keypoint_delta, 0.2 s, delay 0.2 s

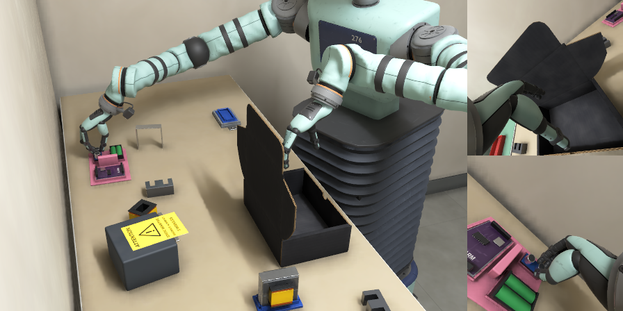R -371 712 1214, 1 100 0, -98 1 -22, 8, tips 12 28 104, 18 48 106, 3 48 105. L 135 567 942, 0 100 0, 76 0 65, 81, tips 13 10 103, 18 -89 104, 3 -89 105. Base. Camera 1542, 0 52 86, 100 1 0

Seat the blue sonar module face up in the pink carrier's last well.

R500505500493500499508500503t502514495i499490496m500495498 L500500500 B500500500
